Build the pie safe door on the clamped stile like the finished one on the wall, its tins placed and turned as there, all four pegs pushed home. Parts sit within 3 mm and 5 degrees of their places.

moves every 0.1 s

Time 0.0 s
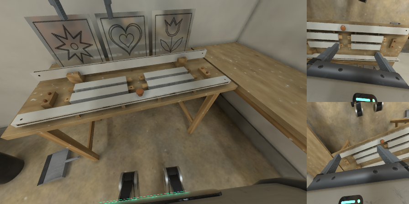C550 R539501313500600500401500490110e589469267 L457516336500600500401500490110e425475273 E494549

hold
E504491
E514472
E523455
E524453
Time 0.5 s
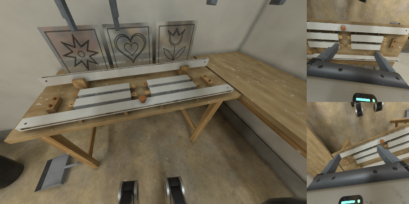C545 R542503311500600500400500494110e591471262 L461517337500600500400500494110e427477276 E497544

hold
hold
hold
hold
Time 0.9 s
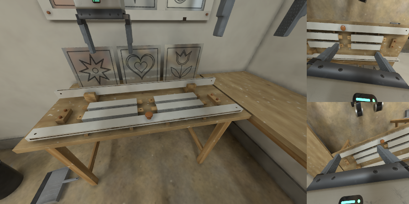C539 R547505307500600500400500500110e592473256 L468520338500600500400500500110e429480279 E500538

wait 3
R500499500 L500499500
R500496500e500496500 L500496500e500496500
R500492500e500491500 L500492500e500491500
R500487500e500486500 L500487500e500486500
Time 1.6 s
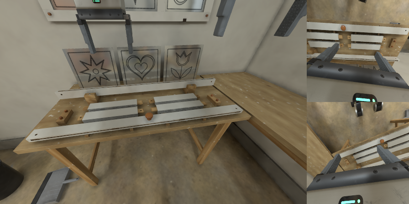C539 R547505307500600500400500500110e592473256 L468520338500600500400500500110e429480279 E500538

R500483500e500482500 L500482500e500482500
R500478500e500479500 L500478500e500479500
R500474500e499478500 L500474500e501478500
R500473500e498478501 L500474500e502478500
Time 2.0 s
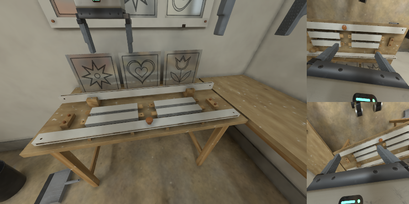C539 R547504307500600500400500500110e592473256 L468519338500600500400500500110e430479279 E500538

R500477500e499479500 L500477500e501479500
R500479500e500479500 L500479500e500479500
R500479500e500479500 L500479500e500479500
R500480500e501479500 L500480500e500479500
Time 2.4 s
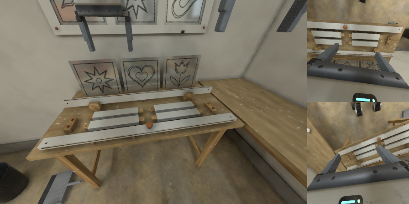C539 R547504307500600500400500500110e592473256 L468518338500600500400500500110e430479279 E500538

R500480500e500479500 L500480500e500479500
R500480500e501479500 L500480500e499479500
R500479500e500479500 L500479500e500479500
R500480500e500479500 L500480500e500479500
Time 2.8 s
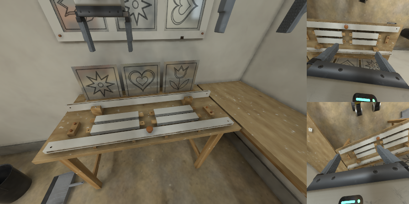C539 R547504307500600500400500500110e592473256 L468518338500600500400500500110e430479278 E500538

R500479500e500479500 L500479500e500479500
R500478500e500479500 L500478500e500479500
R500479500e500479500 L500479500e500479500
R500480500e500479500 L500480500e500479500
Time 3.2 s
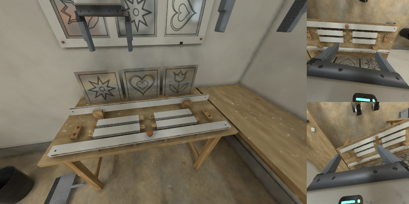C539 R547504307500600500400500500110e592472256 L468518338500600500400500500110e430478278 E500538

R500480500e500479500 L500480500e500479500
R500480500e501479500 L500480500e500479500
R500479500e500479500 L500479500e500479500
R500479500e500479500 L500479500e500479500
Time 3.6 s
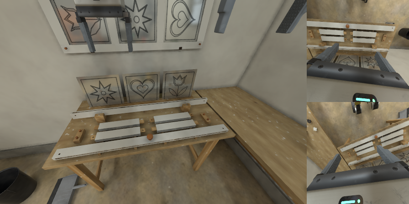C539 R547504307500600500400500500110e592473256 L468518338500600500400500500110e430479278 E500538

R500479500e500479500 L500479500e500480500
R500479500e500479500 L500479500e500480500
R500480500e500480500 L500480500e500480500
R500483500e501480500 L500483500e499480500
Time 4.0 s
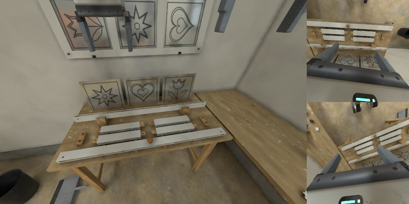C539 R547504307500600500400500500110e592473256 L468518338500600500400500500110e430479278 E500538

R500488500e503482500 L500487500e498482500
R500493500e502489500 L500492500e498488500
R500497500
hold
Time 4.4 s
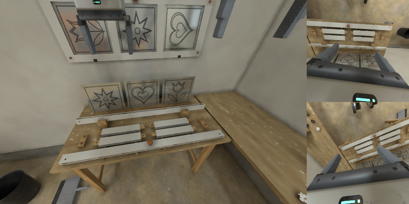C539 R547506307500600500400500500110e593473256 L468520338500600500400500500110e429480279 E500538

hold
hold
B502500498
B512500490
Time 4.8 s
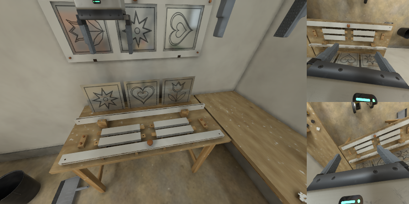C539 R547505307500600500400500500110e592473256 L468520338500600500400500500110e429480278 E500538

B527499477
L501502504 B542499464
R502502505 L502502505 B551498456
B552498455
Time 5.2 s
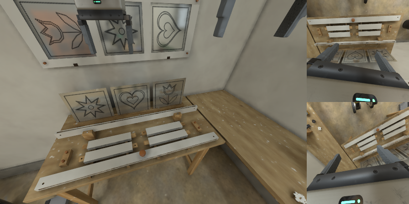C539 R547506307500600500400500500110e593473256 L468520338500600500400500500110e430480278 E500538

B546498461
B533499472
B516500487
L498499497 B508500504
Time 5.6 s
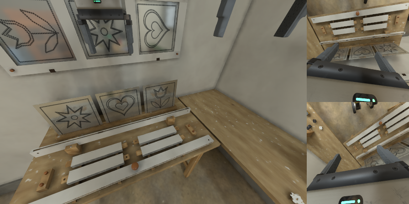C539 R547506307500600500400500500110e592473255 L468520338500600500400500500110e430479278 E500538

B513500522
R498499500 B526501540
B539502554
L498502504 B547503563
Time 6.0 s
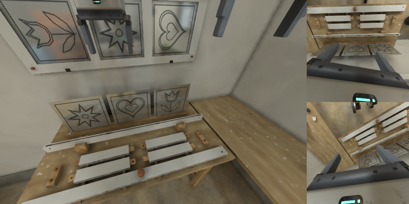C539 R547505307500600500400500500110e592473256 L467520338500600500400500500110e429480279 E500538

B550503567
B548503566
B543502559
L500500500 B534501547
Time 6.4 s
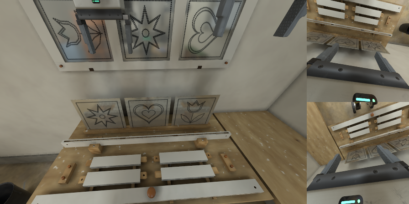C539 R547505307500600500400500500110e593473252 L467520338500600500400500500110e430479277 E500538

B522501530
B509501513
R501499496 L502498497
hold
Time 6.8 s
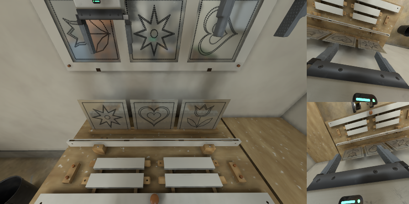C539 R547505307500600500400500500110e592473256 L467520338500600500400500500110e429480278 E500538

hold
hold
hold
hold
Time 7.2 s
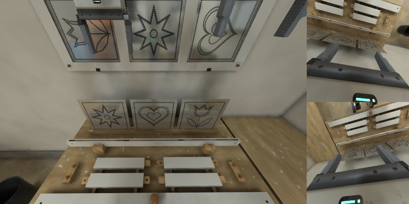C539 R547505307500600500400500500110e593473256 L468520338500600500400500500110e429480279 E500538

hold
hold
hold
R493507498498502502500e502504506 L501505500498497500500
R484516496495505503500e503507512 L503510500496493500500
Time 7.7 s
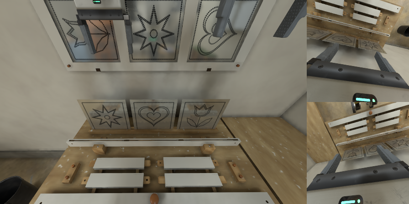C539 R547506307500600500400500500110e593474257 L468520338500600500400500499110e430480279 E500538

R474527494493509506500 L505517501493489499500
R466534493491512508500e501510517 L506522501491486498500
R462539491490513509500e502513520 L507524500490484497500
R461541491491514510460e501512518 L508524500490484496500
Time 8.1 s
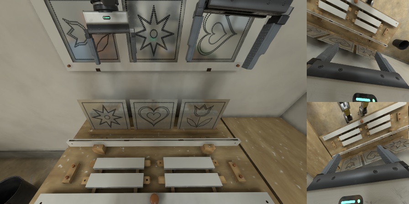C539 R533520304488599488402490517110e593478264 L470529338504599487402501479110e432484284 E500538

R462542491492515511460e500510514 L509525500491484496500
R463542491492515510460e499509513 L508525500491483496500
R464543492492515510500e498509514 L508524500491483495500e492518512
R465543493493516510500e497509514 L508524501491483495500e490519511
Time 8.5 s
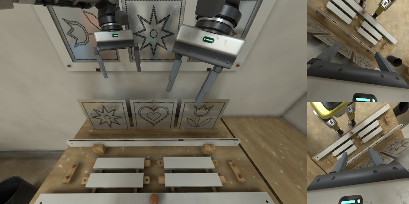C539 R519536300473594481409481537062e592482270 L473538338513597477409502458110e430490288 E500538

R466544493494517510500e496509514 L507524501492483495500
R468545492494517509500e494509515 L508523500492483495500e489516507
R470545493494517509500e491509517 L508523500492483495500e486519507
R471546494495517508500 L507523501492483494460
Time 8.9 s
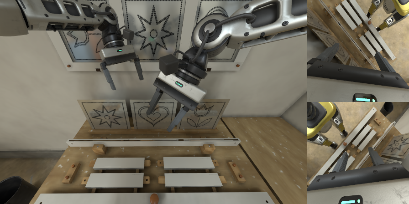C539 R503557296454587481426474562062e589486277 L477549338528591470425502434110e426498292 E500538

R473547494495517508500 L506523501493483494460
R475548493496518507500 L506522500493482495469
R477548493496518506500 L506521500492482495500
R480549493497518505500 L506521500492483495500
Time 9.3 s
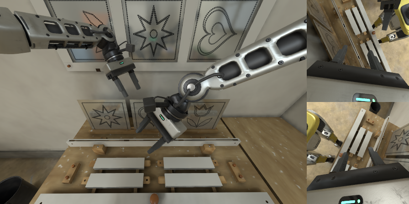C539 R492577293442581489447473581062e580490286 L480559339543585470445498417062e420504293 E500538

R485551492497519504500 L505521500493483495500
R490552492497519503500 L505520499493483495500
R497553491498519500500e448518517 L503520499492483494500
R505552490498518497500e459527518 L503520500492483494500e483518498
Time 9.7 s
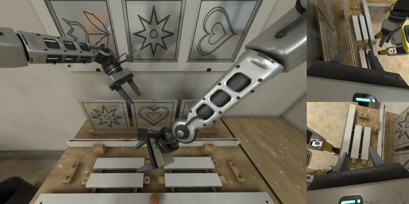C539 R487599289437578501472476593062e560495294 L482568338557578473467492406062e414509293 E500538

R514545491499515494500e482534517 L503519500492483494500
R522538491500512492500e503536516 L503518500492483494500
R531534491499511488500e515535513 L503518499492483494500
R537532490498510486500e522533510 L502517499492483494500
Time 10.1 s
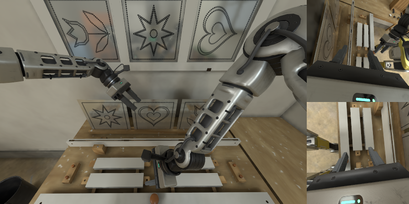C539 R496617285448585512489480597062e558510300 L483576338569569480490482402062e408516291 E500538

R543530488497508484500e527530507 L501517499492483494500
R548527488496507482500e530528503 L500517499493483493500
R551523488495506481500e532526499 L500517499493483493500
R551521487494504482500e534524496 L499517499493483493500
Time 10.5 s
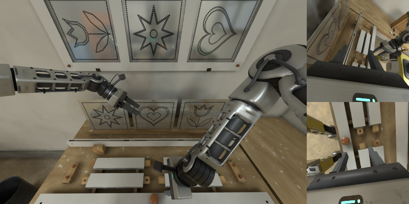C539 R516628280472595511495487599062e571523302 L483583338579560492512471405062e401521288 E500538

R551519488493504482500e533520494 L499516499494483493500
R548516489493504483500e532518492 L498515499495483493500
R538512491494502487500e525514492 L497516500495482493500
R527508493495501491500e515509494 L497516500495482494500
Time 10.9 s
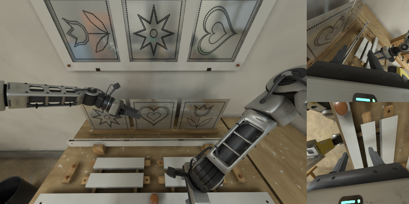C539 R535635276495600502498498600062e585530299 L483589338585552509533461414062e395528284 E500538

R514504497497501495500e507504497 L496516499496482494500
Re501502499 L495515499496482495500
L494516499496481495500
L494515500497481496500
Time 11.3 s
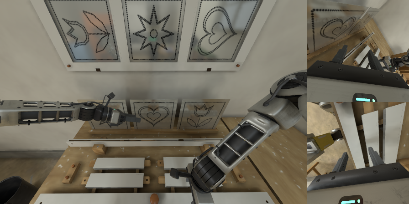C539 R539636275500600500499500600062e587532298 L481597337584546529551453428062e389535278 E500538

R500500500 L492515499497481497500
L492514499497481497500
L491515499496481498500
L491515499496481499500
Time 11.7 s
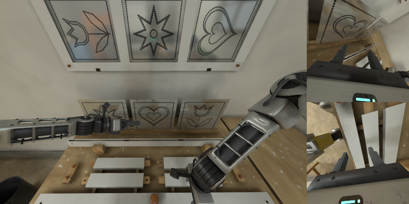C539 R539636275500600500499500600062e587532298 L477603337575545549567447447062e385545272 E500538

L490514499496481500500
L489514498495481501500
L488513499495481501500e499516491
L489513498494481502500e501515494
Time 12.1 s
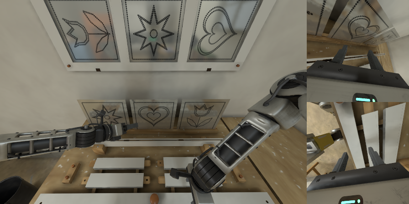C539 R539636275500600500499500600062e587532298 L473608336560549563577445468062e384552267 E500538

L488513497493481502500e503511499
L488512497493482502500e504508502
L488513497492482503500
L488512497491482503500
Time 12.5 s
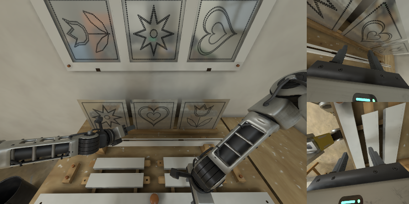C539 R539636275500600500499500600062e587532298 L468614335537559572584446500062e386556267 E500538

L488512496491483502500
L488511496491483502500
L488511496490483502500
L488511496490483501500
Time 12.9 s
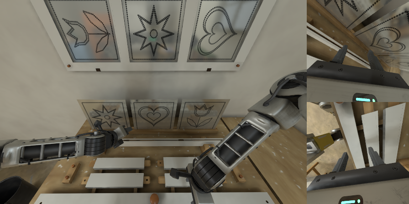C539 R539636275500600500499500600062e587532298 L463619333518569570582451528062e389559270 E500538

L488511495489484501500
L488510494489484501500
L489509495489484500500
L489510495489484499500
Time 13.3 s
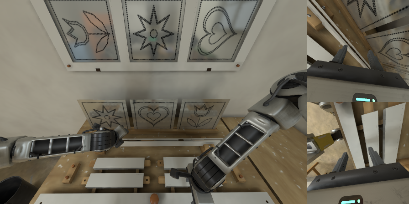C539 R539636275500600500499500600062e587532298 L457623331501580560572458554062e392560273 E500538

L489510494488484499500
L489509494488484498500
L490509494488484498500
L490509493489484497500
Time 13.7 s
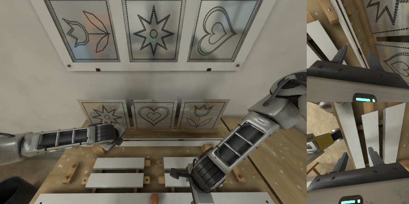C539 R539636275500600500499500600062e587532298 L453628328491589544556467576062e394561275 E500538

L490509493489485497500
L490508493488485496500
L491508493488485495500
L492508494489485494500
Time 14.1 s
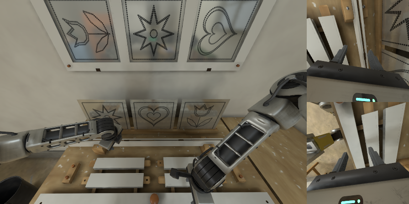C539 R539636275500600500499500600062e587532298 L449631325489596526535479591062e394562275 E500538

L491508494489485494500
L491507494489485494500
L492507494490485494500
L493507494491486493500
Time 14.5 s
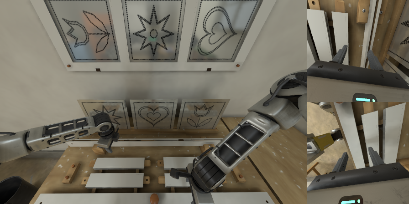C539 R539636275500600500499500600062e587532298 L445634323494599509512492599062e394563274 E500538

L495505495493489494500
L496503497495492496500
L498502499497496498500
hold
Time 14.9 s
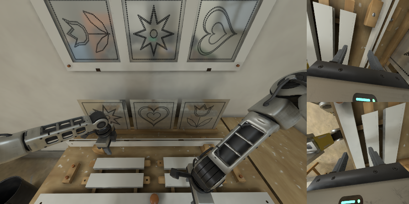C539 R539636275500600500499500600062e587532298 L444636321500600500499500600062e393563273 E500538

hold
hold
R504501510e506498497 L505500490
R508502522e511496494 L510502480
